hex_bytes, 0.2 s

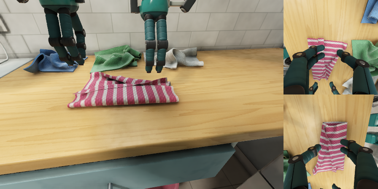R 25 104 287, 1 99 -15, 8 -15 -99, 50, tips 0 -34 145, 12 33 147, -12 33 146. L -154 90 294, 1 100 0, -8 0 100, 31, tips 0 24 145, 12 -24 146, -12 -23 146. Base. Head -11 35. Camera 1059, 0 57 82, 100 0 0

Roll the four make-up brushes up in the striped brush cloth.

73A82D86670E7FA7FF9A6800800800800800800800800800828848801800800800C25800800800800800800800800800800800800800800
